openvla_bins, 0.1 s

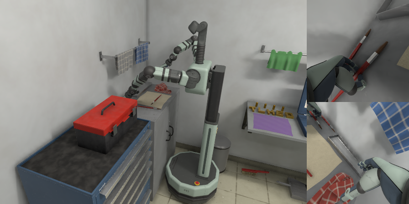R 88 -272 2033, -1 90 44, -94 -17 31, 81, tips 13 -10 103, 18 89 104, 3 90 105, -11 90 102. L -252 31 1841, -2 90 44, 87 23 -43, 4, tips 15 -27 90, 15 -50 91, 5 -37 56, -9 -34 51. Base. Camera 1734, 2 -90 -44

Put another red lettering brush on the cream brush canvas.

128 128 128 128 128 128 255 128 128 128 128 128 128 128 128 128 128 128 128 128 126 127 128 128 128 0 128 128 128 128 128 128 128 128 128 128 128 128 128 128 128
